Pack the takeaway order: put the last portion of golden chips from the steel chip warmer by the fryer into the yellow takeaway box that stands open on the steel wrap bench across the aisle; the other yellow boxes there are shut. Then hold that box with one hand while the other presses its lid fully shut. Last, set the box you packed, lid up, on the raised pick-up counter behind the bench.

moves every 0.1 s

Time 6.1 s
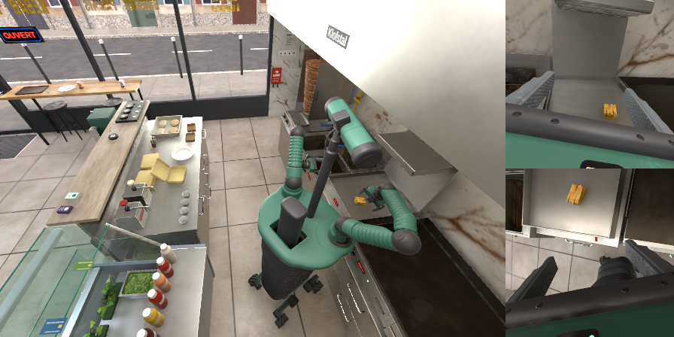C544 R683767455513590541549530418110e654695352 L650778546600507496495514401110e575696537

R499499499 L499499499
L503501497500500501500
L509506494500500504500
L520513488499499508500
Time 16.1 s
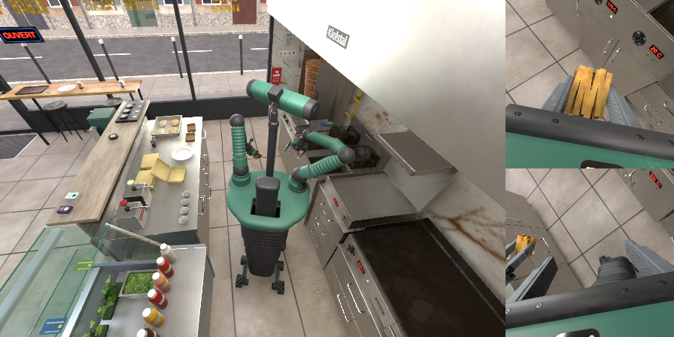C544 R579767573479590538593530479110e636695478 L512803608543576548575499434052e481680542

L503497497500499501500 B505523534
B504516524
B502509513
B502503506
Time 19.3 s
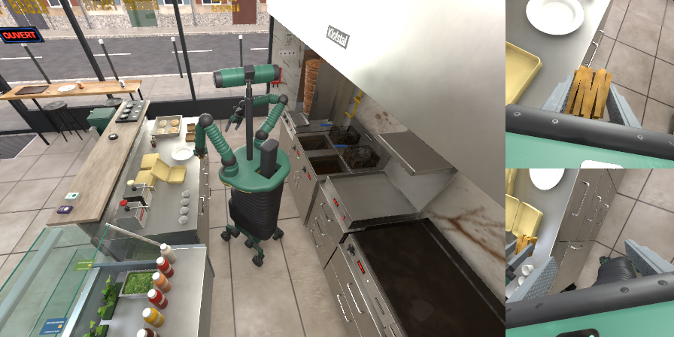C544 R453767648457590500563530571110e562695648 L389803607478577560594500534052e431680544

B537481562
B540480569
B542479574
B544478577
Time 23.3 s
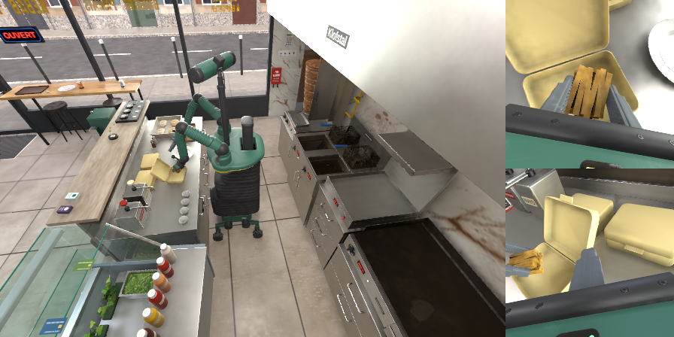C544 R308821637450552431420502560000e383719702 L329838597445577534552500585052e382709568

R502509497503495501500 L500502503e498504508
L502499500500500500500e499501503
hold
hold
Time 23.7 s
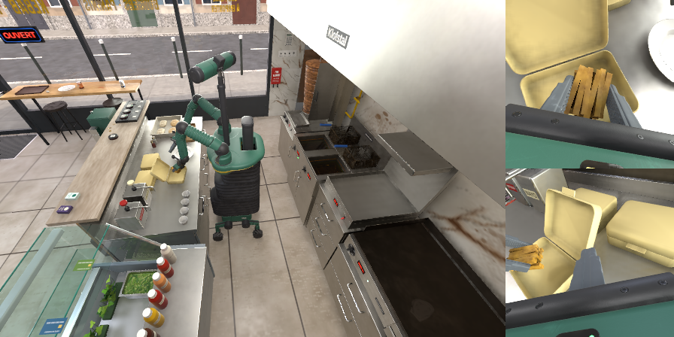C544 R308822636452553430418500557000e381720701 L329839598445577533552500585052e381710570

hold
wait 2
R502496498 L501497499
hold
hold
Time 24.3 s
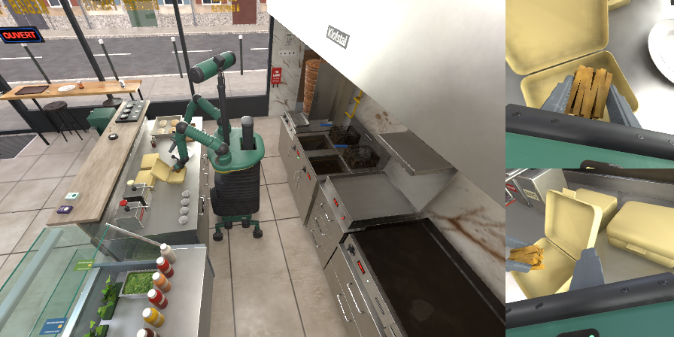C544 R308822636451553431418500557000e381720701 L328838598445577533552500585052e382710570

hold
L501506499
L501516499
L501526499500501500500
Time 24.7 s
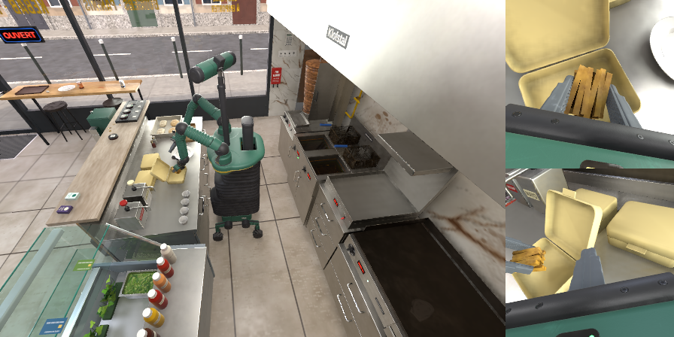C544 R308822636451553431418500557000e381720701 L329842598445577533552500585052e380713571

L500530498
L501527498
L502520499
L502512499
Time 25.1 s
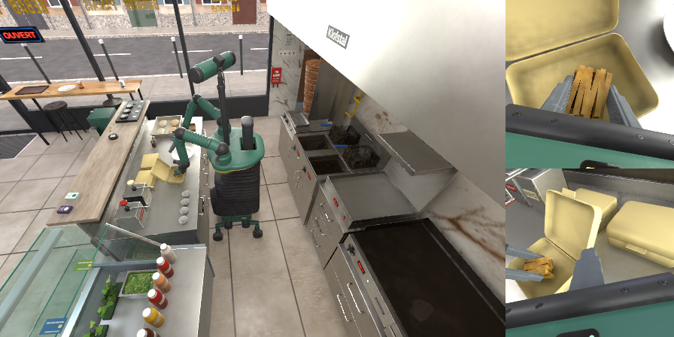C544 R308822636451553431418500557000e381720701 L328854598446577534553500585052e375724572

L501507499500500500520
hold
hold
hold
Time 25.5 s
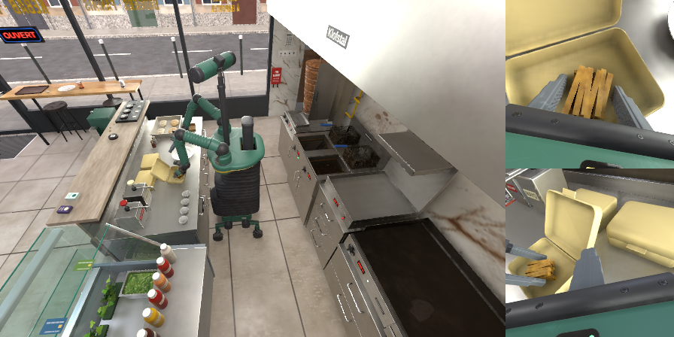C544 R308822636451553431418500557000e381720701 L328856598446577534553500585072e374726572

hold
hold
R495500497500500501500 L504493499
R487502495499500501500 L508486498
R475505491498499502500 L514476496501500501500
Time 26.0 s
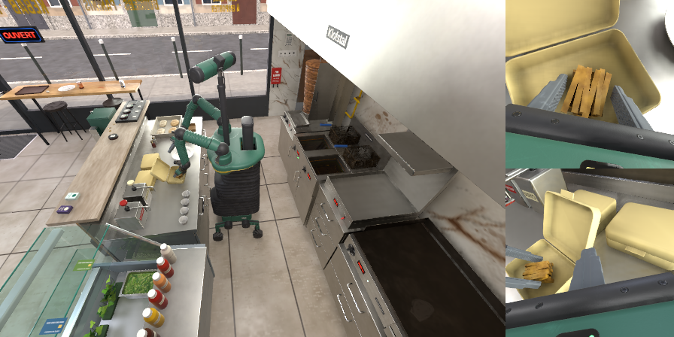C544 R305823635451552430418500557000e379722700 L330853597446577534553500585072e375723572

R465508489497498502500 L519470492501501501500
R459510487496498503500 L522474481501502501500
R457510486496498503500 L524482470502504502500
R459511484497499503500 L526492459503505504500
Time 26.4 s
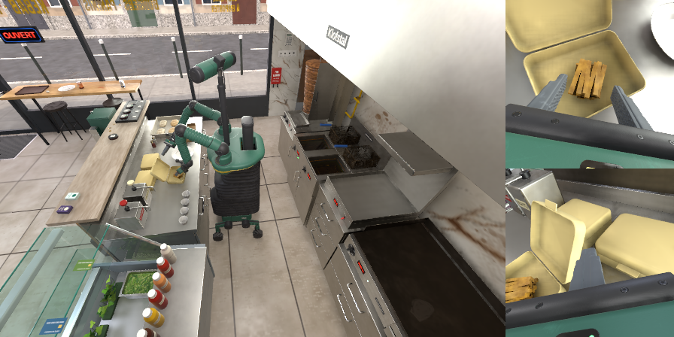C544 R289827631452547425416501554000e370734692 L338843591445575536555500583072e379714566

R464511482498499502500 L526500454503506504500
R473511480499500502500 L522508460503505503500
R481510478 L516514471503504503497
R487510478 L506521487502503502497
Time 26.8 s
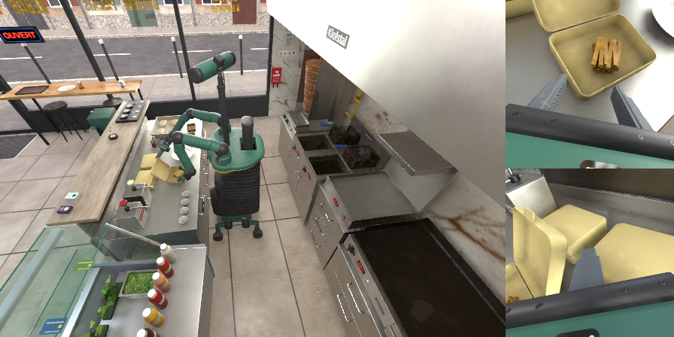C544 R277832622453544424415500553000e365747682 L347846575444571543561500579069e376721552

R490509479 L499525499
R493507484 L496522504
R496504490 L498514504
R499501495 L500506502
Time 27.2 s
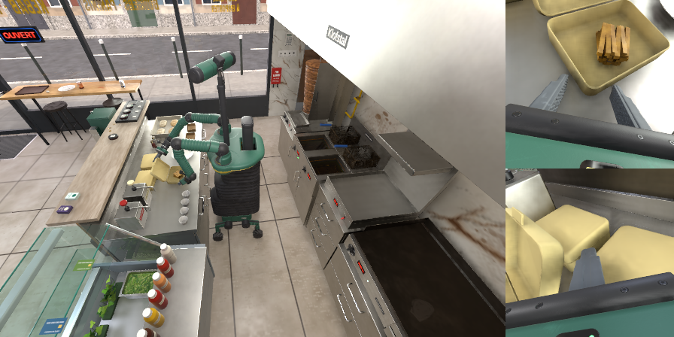C544 R273836615452544424415500553000e363752676 L345856575445570545562499578069e373730551

hold
hold
hold
hold
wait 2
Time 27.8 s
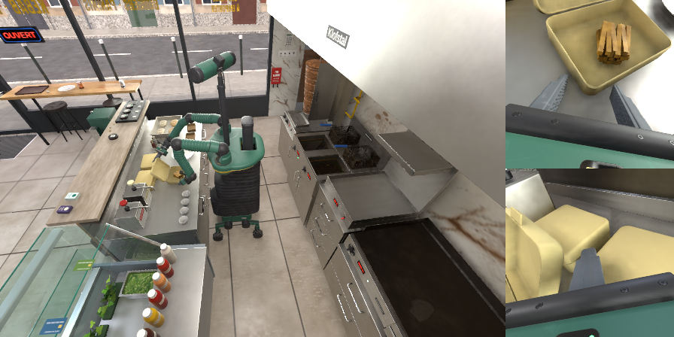C544 R273836615452544424415500553000e363753676 L345856575444570544562500578069e372731551

R502498501
hold
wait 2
L500499501
R502498498 L499499502
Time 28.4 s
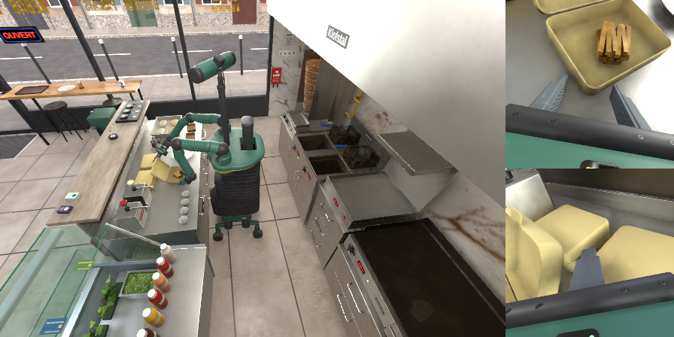C544 R273836615452544424415500553000e363753676 L345856576444570544562500578069e372731551

R503497498500499500500 L498499504499499500500
R505496498 L498499505
R510491500499499500500 L499499505
R515485501e504485514 L499498504
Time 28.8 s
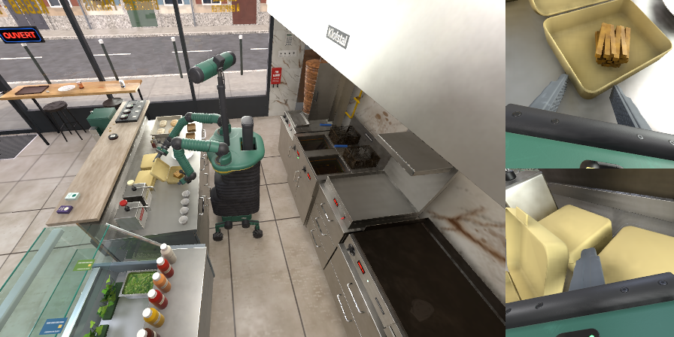C544 R274836615453544424415500553000e363751677 L344856577444571543561500579069e372731553

R521481501 L499498503
R527479501
R532479501
R536479501
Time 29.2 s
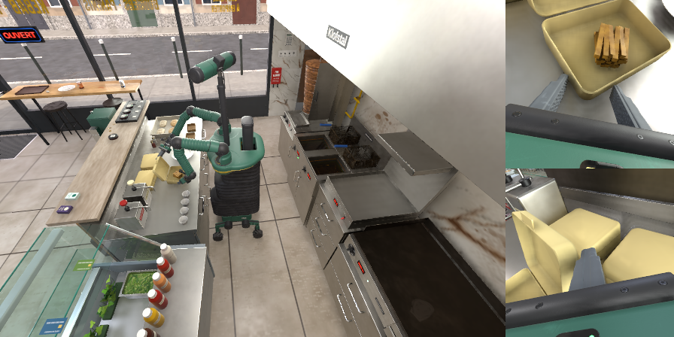C544 R285827616452544424415500553000e367739686 L344856578444571543561500579069e372730554

R540481500501500500500
R540484501
R533490500501501499500
R525495499501502498500
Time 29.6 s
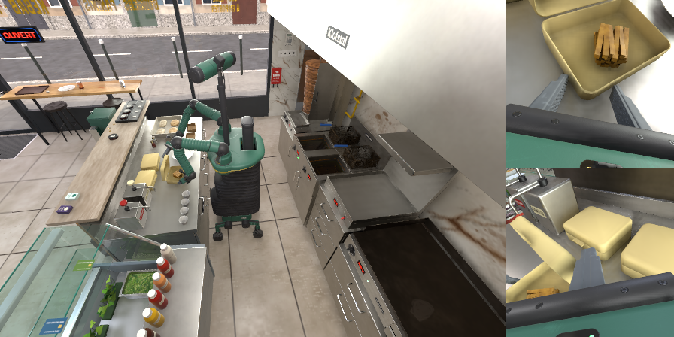C544 R300821617451545425416499554000e374730696 L344856578444571543561500579069e372730554

R522499498502502498500e503485496
R525505495502501496500e490471459
R524501496502502497500e485458423
R527497495504505498500e491458407
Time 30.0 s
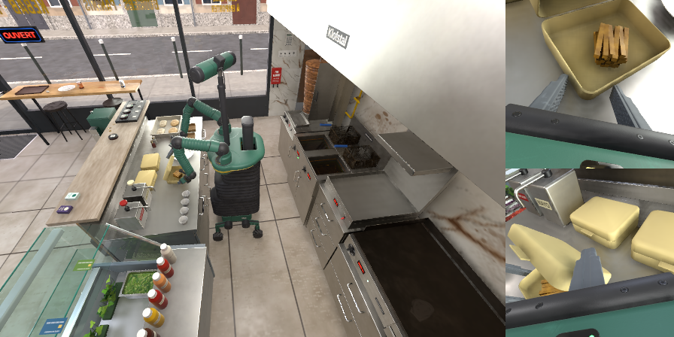C544 R310823616451549428418502557000e372718681 L344856579444571543561500579069e372730554

R533499492506508497500e500469409
R538505490507510496500e506482418
R537510490506510496500e508493430
R534515491506509496500e508501441 L501499501
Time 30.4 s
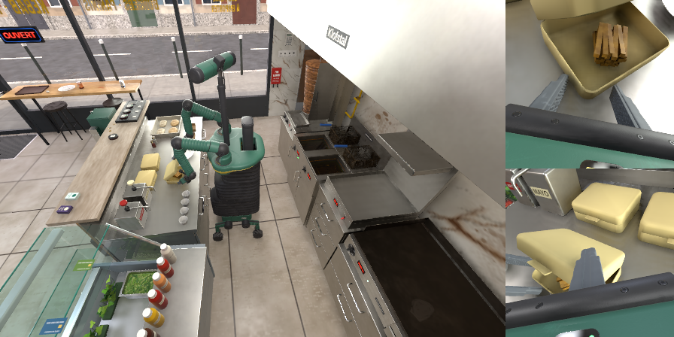C544 R324824613446557438425501567000e374709648 L344856578444571543561500579069e372730554

R530518492506508495500e509505450
R525519492505507495500e508509457 L500499501
R520519492504506496500e507512464 L500499501
R516518494503505497500e506514468
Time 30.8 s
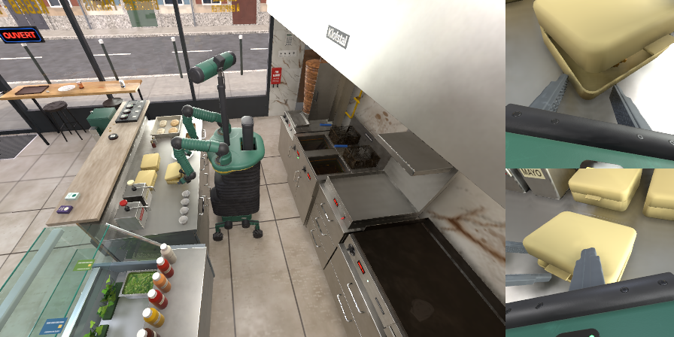C544 R334832610444564448432500574000e377712630 L343856578444571543561500579069e372731554

R513515496502504498500e506514472 L500498502
R510512499 L500498502
R508511500 L500499502
R506510501 L499499502
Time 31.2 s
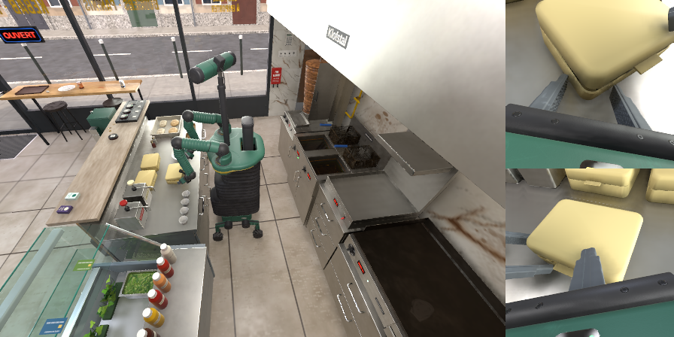C544 R338839609443566451435500576000e378718622 L343856578444571543561500579069e372730554

R504509501
R503506501 L500498502
R502503501
R502502501
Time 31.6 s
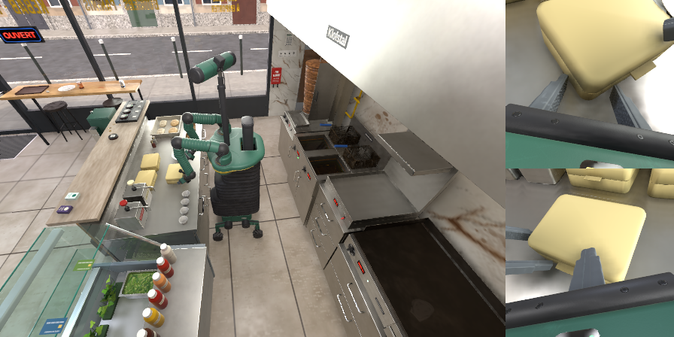C544 R339841609443566451435500576000e377721621 L343856579444571543561500579069e372730554

hold
R501502501501500499500
L500499501500500500496
hold
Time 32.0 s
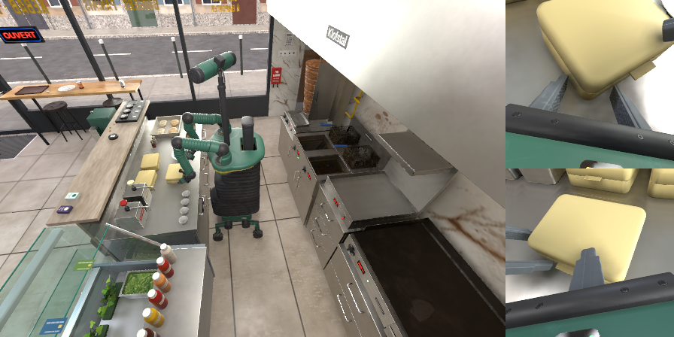C544 R339841609443566451435500576000e377721621 L343856579444571543561500579069e372730554

L500499501500500500496
hold
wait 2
R501498502 L503499499
R501495503500500499500 L507499496
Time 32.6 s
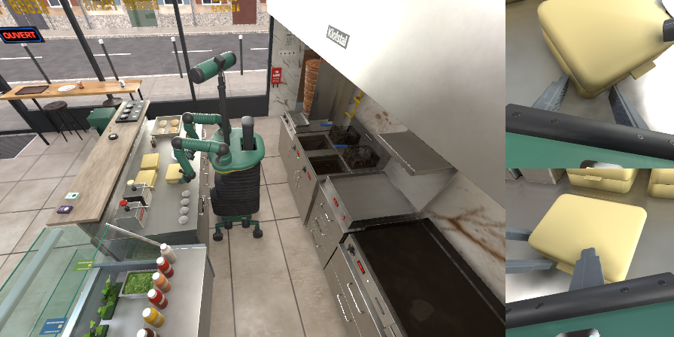C544 R339841609443567452435500576000e377721621 L343856579444571543561500579065e372730554

R499490507499502499500e504493499 L512499492
R497488515497505499500e502495500 L514499488
R493492527493510497500e496504504 L512497485
R489498538490515495500e489512510 L510496484500500500476
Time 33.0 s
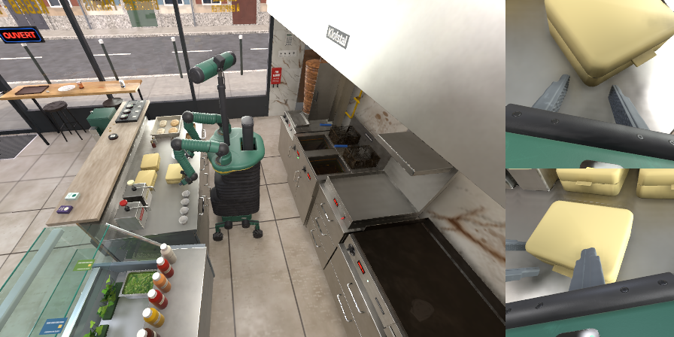C544 R338838613442566452439503579000e377719622 L347856575444571543561500579065e372731551

R487503544489518495500e483514521 L505495484501498500500
R487506542489517495500 L501495486502496500460
R491514530492512497500 L495497490505489500461
R496523516495507498500 L489498494508482500466
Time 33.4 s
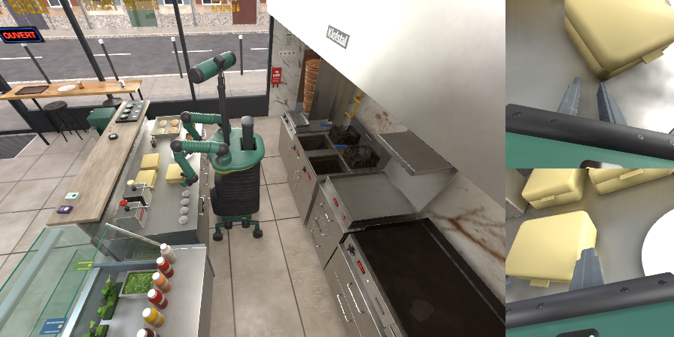C544 R332842631436564457461522590000e370726631 L348855568441569541555497584019e373731546

R500530504 L484500496511477499500
R501532497500501500500 L482500497512476499500
R502525493 L483500499511477500500
R502516492 L486500502509481500500
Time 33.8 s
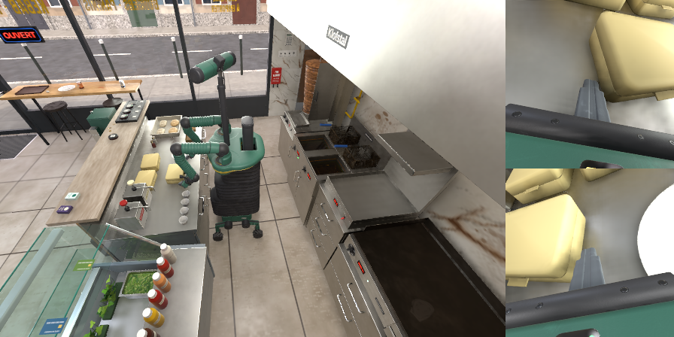C544 R332854630435563458464523590000e367739631 L341855567430564530525482595000e373735541

R503507491 L492499507505489500500
R503501490 L497498511502495500500
R503499491 L500498511
R502498494 L501499509
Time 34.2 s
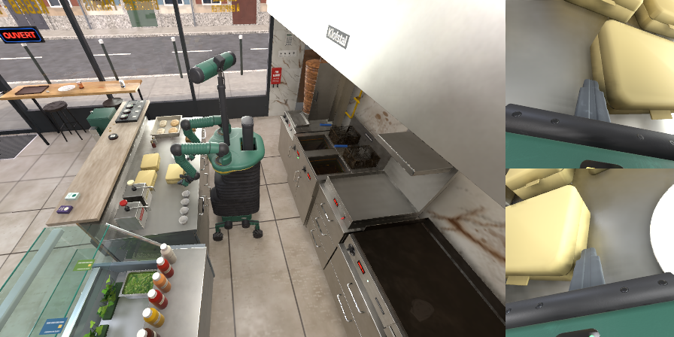C544 R332856626435563458464523590000e367740629 L338855570427563526514477596000e373736543

R501498497 L501499505
hold
L500498501
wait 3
R501499499 L501498502
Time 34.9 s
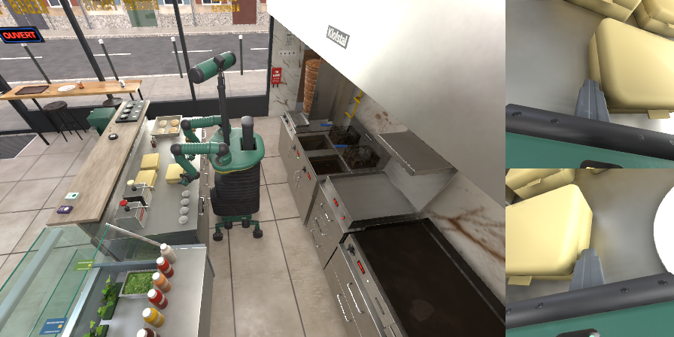C544 R332856626435563458464523590000e368740628 L338856571427563526514477596000e372737544

R501498497 L501498504
R501496497 L501496504
R501492496 L501492505
R500482496 L500482505
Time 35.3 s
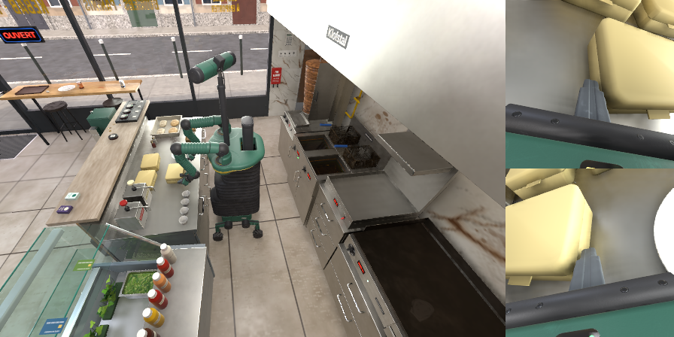C544 R332855625435564459465523591000e368738628 L338854571427563525513478597000e373735544

R498471496 L498471505
R496459496 L495459504
R493450495 L492450504
R489446495 L488446504501502501500
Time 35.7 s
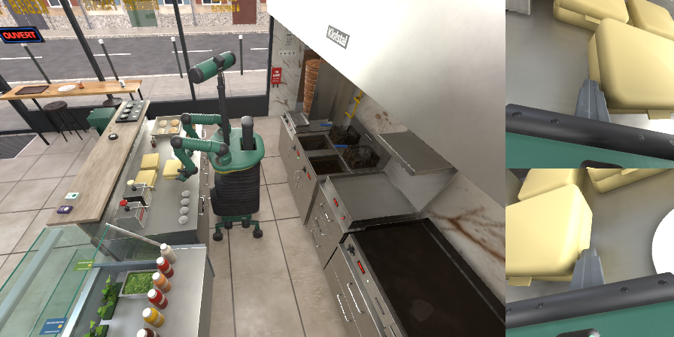C544 R330840625435564459465522591000e373723627 L336840571427563524513478597000e378719545

R486446495 L485446504
R480447494499499501500 L479447504
R474450494498499502500 L473450504501501502500
R470452494498499502500 L469452504
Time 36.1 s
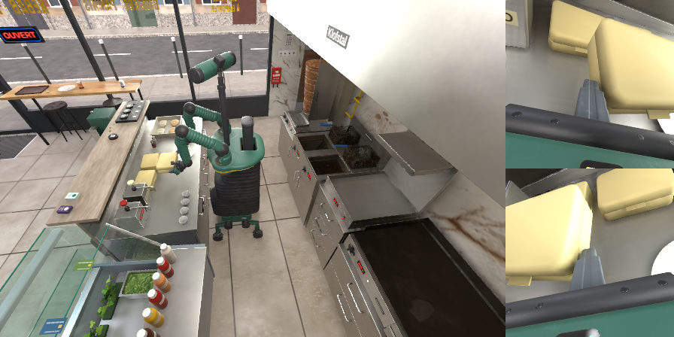C544 R322820625434563459465522591000e383703631 L327819571426563525514478597000e390699547

R467453494499499502500 L466453503501502503500
R466453493499499502500 L465453503
R466453493499499503500 L465453502500502503500
R466454493499499503500 L464454502
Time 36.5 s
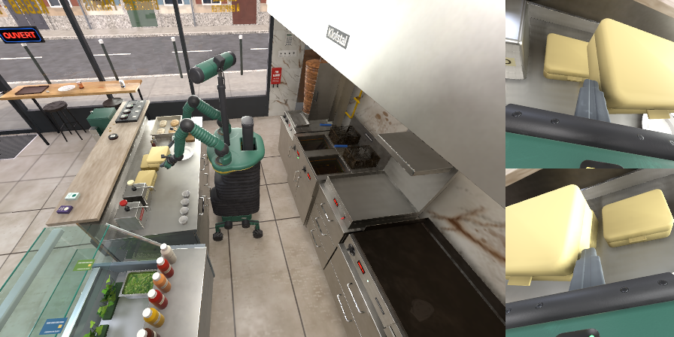C544 R307801624433562459465522591000e391692637 L313801570425561525515479597000e400689547

R464457493499499503500 L463458503501501503500
R460464492499499503500 L460465502501501503500
R456472492498499503500 L455472502501502504500
R454478492498499504500 L452476502500502504500
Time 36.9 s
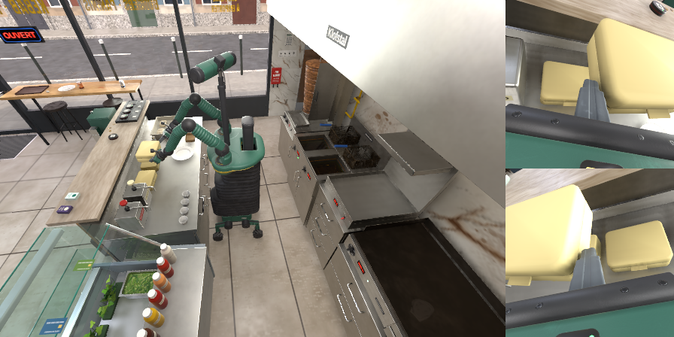C544 R293788623431560459464521591000e392690641 L299788569423559525516479597000e401689545

R453479491499499504500 L452479502500501504500
R454482491499499504500 L453482502501501504500
R457484492498500504500 L455485503501501505500
R459489491498499504500 L458488502
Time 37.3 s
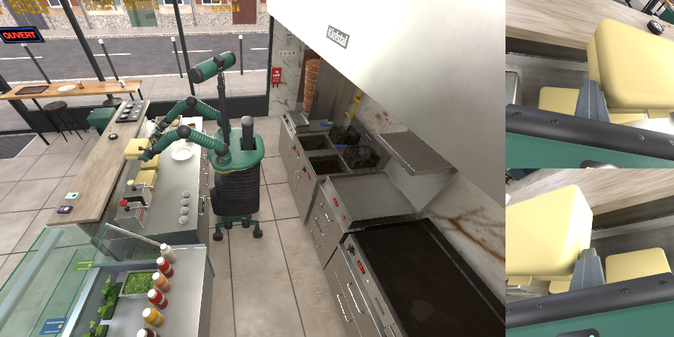C544 R271781621428556460464520591000e384697641 L276781567421556525518481597000e394698539

R462493491499499503500 L461493502501501504500
R464497491499499503500 L462496503
R464498491 L462498503501502503500
R465499491498499503500 L462498503501502503500
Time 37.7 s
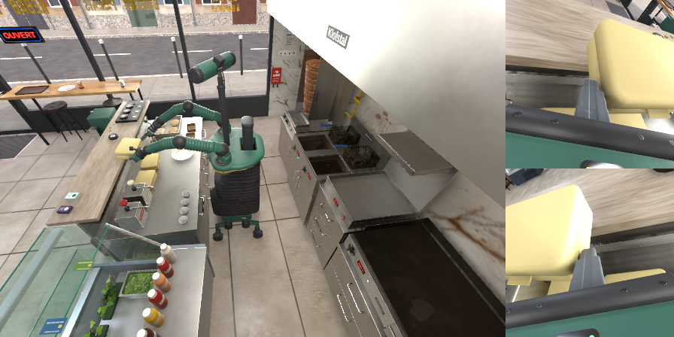C544 R255781620426554460464518591000e376708641 L260780566420554526519482597000e385714530

R466499491498499503500 L464498502501501504500
R467499491 L466499503
R469498493499499503500 L468499504501501503500
R476498493 L475500504
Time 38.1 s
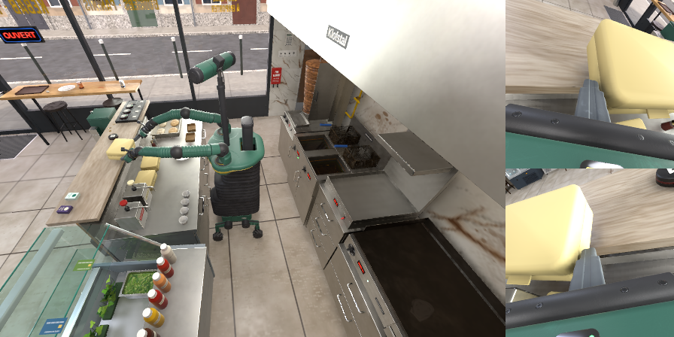C544 R240781619425552460464518592000e367724642 L244780565418551526520482596000e377734531

R485498493 L484501504501501502500
R494497494 L493499505
hold
R503496494
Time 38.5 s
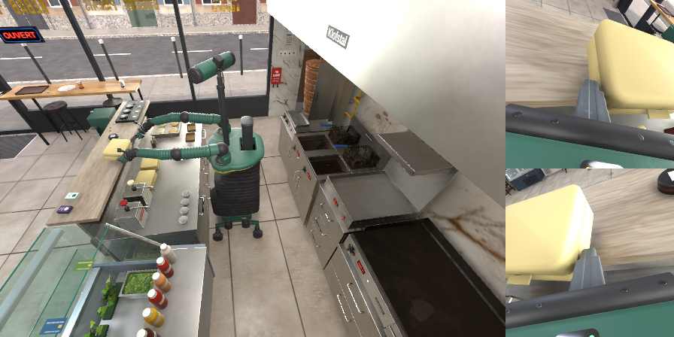C544 R235782618424552460464518592000e364732644 L239781564418551526520482596000e374741537

hold
hold
hold
R504498495
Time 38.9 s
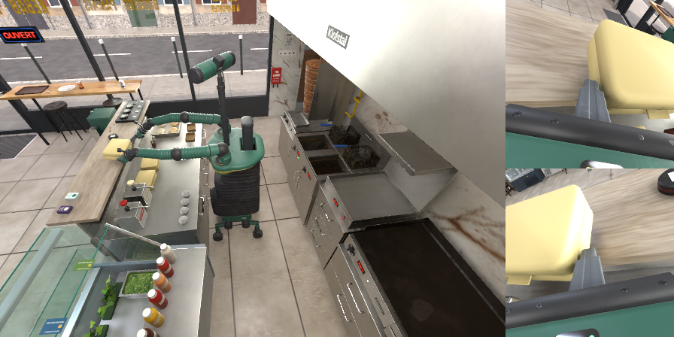C544 R234782618424551460464518592000e364732644 L239781564417550526520482596000e374741537

L504498507 B502499501
B503499502
B504498503
B506498504
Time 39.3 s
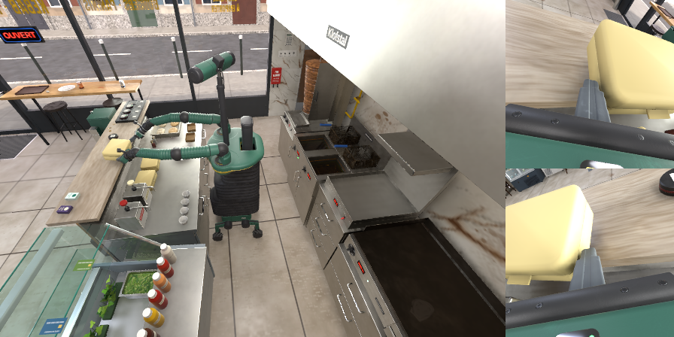C544 R234782617424551460463518591000e363732644 L238781563417550525519482597000e373741537

B507497505
B508497505
B509497505
B509497506
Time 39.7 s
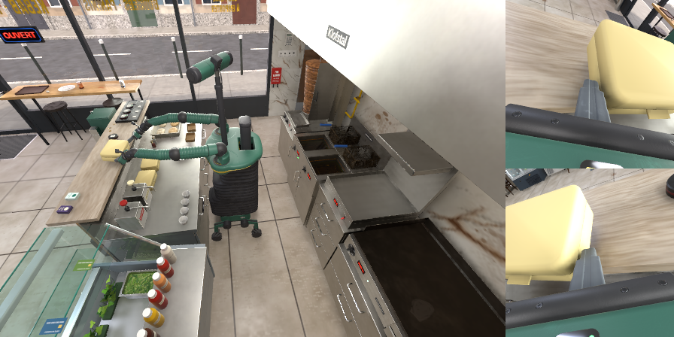C544 R230782615425551459462518591000e359732643 L235781561417550524518482597000e370741536

B509496506
B510496506
B510496506
B509496506
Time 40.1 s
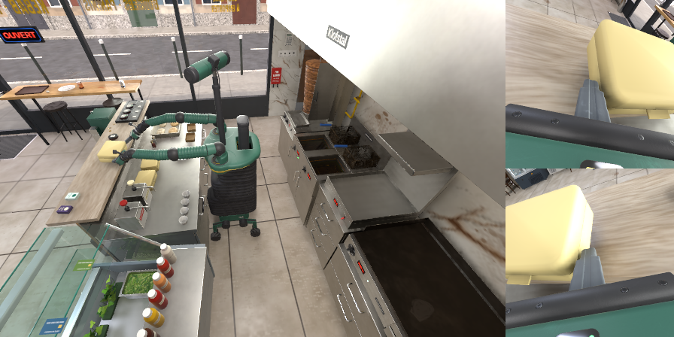C544 R225782612425551457460518590000e354732642 L232781558416550523516482597000e368741536

B508497506
B507497505
B507498504
B506498504
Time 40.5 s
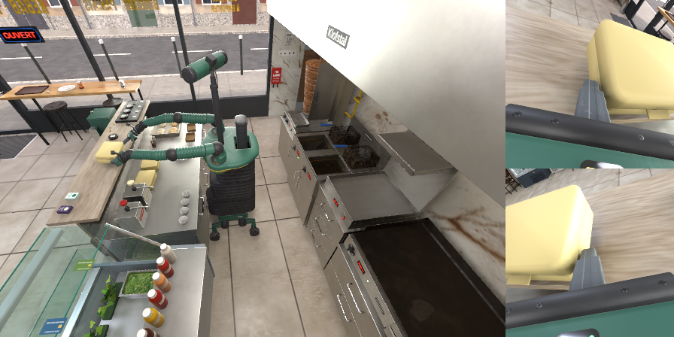C544 R222782609426551456459518589000e350732642 L229781556416550521514482597000e365741535

B504498503
hold
B501500501
B502500501
